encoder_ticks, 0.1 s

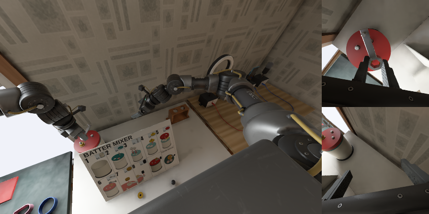R joints 74 38 -89 103 -37 -17 -93, 598 -89 223, 42 59 -69, 81 -58 0, 110. L joints 97 28 -112 97 -69 3 -81, 545 215 205, 4 -3 -100, -86 -51 -1, 28. Torso joints 825. Base. Camera 122 -32 740, 62 -27 -74, -41 -91 0
2894,2477,1039,3223,1631,1856,987,110,3154,2368,777,3152,1267,2081,1126,28,825,0,0,2048

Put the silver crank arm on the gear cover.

2894,2478,1039,3222,1632,1857,987,110,3151,2409,756,3129,1264,2093,1061,0,825,0,0,2048
